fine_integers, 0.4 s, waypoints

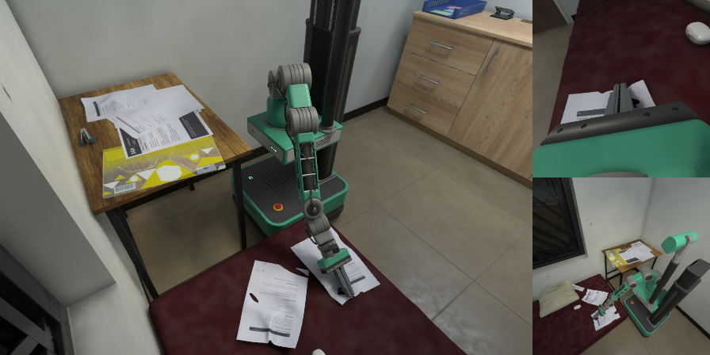R 234 661 348, 4 81 -58, 100 -5 0, 2. Camera 754 916 1354, -41 -61 -68, -83 55 0
23438,66100,34767,-17011,-16187,-8741,164

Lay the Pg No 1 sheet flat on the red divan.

23427,66128,34641,-17023,-16194,-8718,3764
